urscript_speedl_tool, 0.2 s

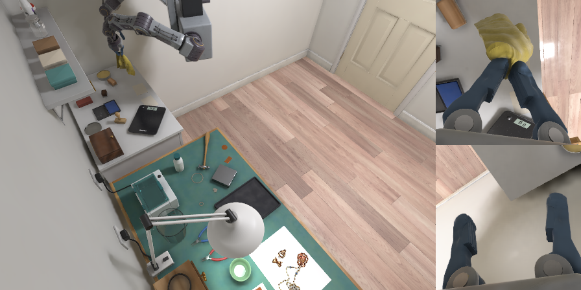R -644 878 1482, 0 100 -1, -96 0 -29, 72. L -592 885 1339, -4 97 25, 99 0 17, 2. Base. Camera 1182, 0 81 59, 100 1 0

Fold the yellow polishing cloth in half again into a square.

speedl(in_tool([0.079, -0.022, 0.048, 0.04, 0.51, -0.05]), a=5) # right
rq_move(12) # right
speedl(in_tool([-0.054, 0.018, -0.014, -0.20, -0.01, 0.64]), a=5) # left
rq_move(238) # left
set_base([0.000, 0.000, 0.00])
